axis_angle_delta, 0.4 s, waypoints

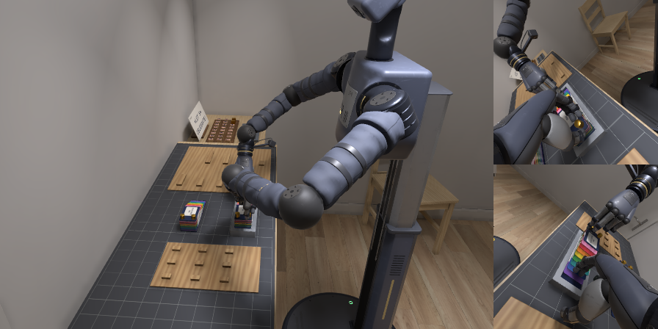R 425 -122 53, 1 2 -100, 4 100 2, 68, tips 15 5 124, 23 88 125, 6 88 125, -10 41 66, -22 39 59. L 413 73 92, 0 0 -100, 25 97 0, 21, tips 15 -29 124, 24 -65 125, 6 -65 126, -10 -40 66, -21 -39 59. Base. Camera 390 1066 802, 3 -88 -47, -100 -3 0

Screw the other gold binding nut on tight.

right position: -0.1 -0.2 -0.5; rotation: -0.74 0.64 -0.20 1.0; gripper: 6.9; thumb: 0.0 0.0 0.0; index: 0.0 0.0 0.0; middle: 0.0 0.2 0.1; ring: 0.0 0.0 -0.1; little: 0.0 0.1 0.0
left position: 0.1 0.0 -0.1; rotation: 0.12 0.02 -0.99 0.2; gripper: 1.1; thumb: 0.0 -0.5 0.0; index: 0.0 0.5 0.0; middle: 0.0 0.6 0.0; ring: 0.0 0.0 -0.1; little: 0.0 0.0 0.0
base: 0.0 0.0 0.0
